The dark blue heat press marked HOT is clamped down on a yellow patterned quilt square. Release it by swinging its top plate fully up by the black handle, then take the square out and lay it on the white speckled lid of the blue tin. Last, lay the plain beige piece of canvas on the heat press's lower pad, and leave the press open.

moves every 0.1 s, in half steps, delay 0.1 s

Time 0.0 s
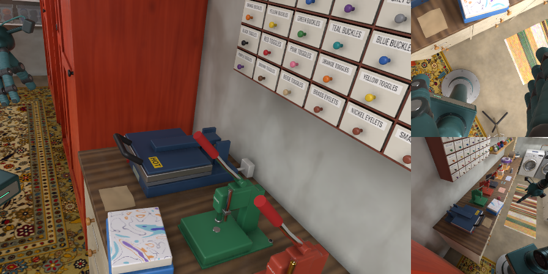C527 R406571422539592494506491401126t500424645i535574647m512574647r488574647l465574647

hold
R504508509497492500500t500503500i500496500m500496500r500496500l500496500
R510520525495480496500t500507500i500493500m500493500r500493500l500493500
R519538548491462494500t500510500i500490500m500490500r500490500l500490500
R528554566487446492500t500510499i500490499m500490499r500490499l500490499
R535566580481436491500t500509499i500490499m500490499r500490499l500490499
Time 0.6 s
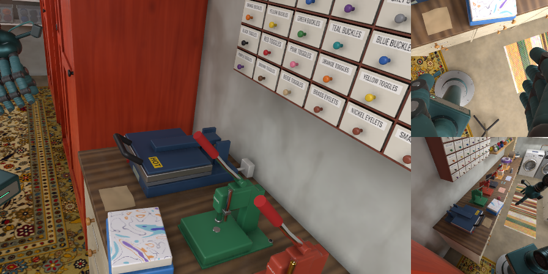C527 R410577430543590498528485405111t500433645i535563647m512563647r488563647l465563647

R536572588479432488500t500508500i500490500m500490500r500490500l500490500
R537574594478428486500t500507499i500490500m500490500r500490500l500490500
R538574591478428483500t500507499i500489500m500489500r500489500l500489500
R538574591477430482500t500507499i500488500m500488500r500488500l500488500
R538576591477432482500t500508500i500488500m500488500r500488500l500488500
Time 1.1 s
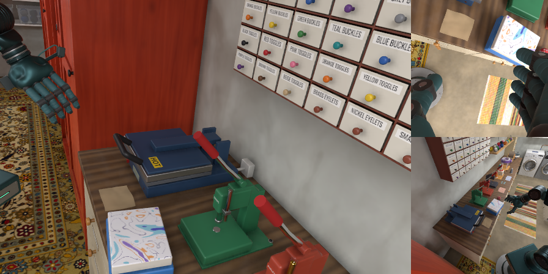C527 R419595452551585509572463441086t500443644i535547646m512547646r488547646l465547646

R539576593476432480500t500509500i500495500m500495500r500495500l500495500
R540576594476432480500t500510500i500496500m500496500r500496500l500496500
R539574593475432479500t500511500i500498500m500498500r500498500l500498500
R539576593474434477500t500501500i500499500m500499500r500499500l500499500
R537574589475438476500t500508500i500495500m500495500r500495500l500495500
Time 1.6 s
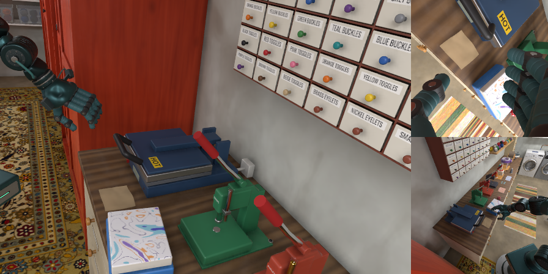C527 R428613475556580522582443496069t500453645i535540647m512540647r488540647l465540647

R538572588475440476500t500500499i500499500m500499500r500499500l500499500
R531560574479450478500t500504500
R526548560483460483500i500501500m500501500r500501500l500501500
R516528536489476488500t500513499i500496500m500496500r500496500l500496500
R510514517495488493500t500501500i500501500m500501500r500501500l500501500
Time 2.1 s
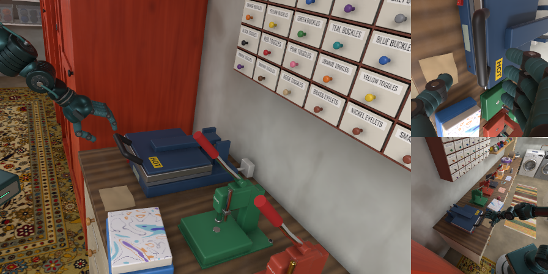C527 R435626492558575531566434535063t500457644i535538647m512538647r488538647l465538647

Rt500502500i500499500m500499500r500499500l500499500
R500500500i500502500m500502500r500502500l500502500
Rt500499500
R503504500t500502500i500498500m500498500r500498500l500498500
R518522502t500506500i500494500m500494500r500494500l500494500
R533544506t500509500i500490500m500490500r500490500l500490500
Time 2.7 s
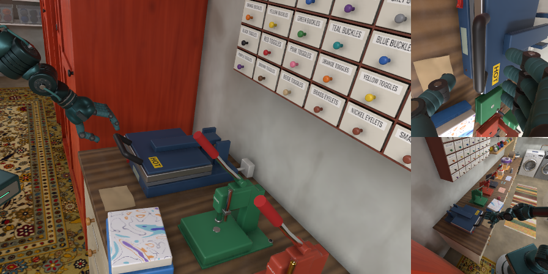C527 R435627492559574532565433536060t500460644i535537647m512537647r488537647l465537647

R545560507t500512500i500489500m500489500r500489500l500489500
R545560512t500512500i500488500m500488500r500488500l500488500
R542554514t500512500i500488500m500488500r500488500l500488500
R535542514t500512500i500488500m500488500r500488500l500488500
R523528511t500513500i500493500m500493500r500493500l500493500
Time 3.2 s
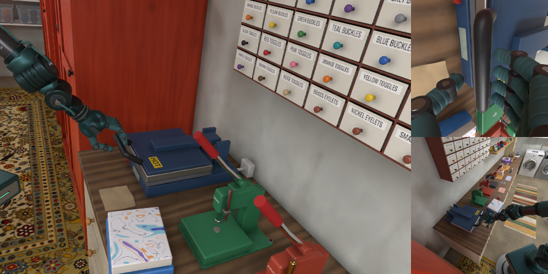C527 R445640495559574532565433536031t500473645i535522647m512522647r488522647l465522647

R513520508t500503499i500499499m500499499r500499499l500499499
R508512504t500510495i500498498m500498498r500498498l500498498
R508510504t500524488i500488496m500488496r500488496l500488496
R505508504t500529485i500485496m500485496r500485496l500485496
R505504504t500497503i500500501m500501501r500501501l500501501
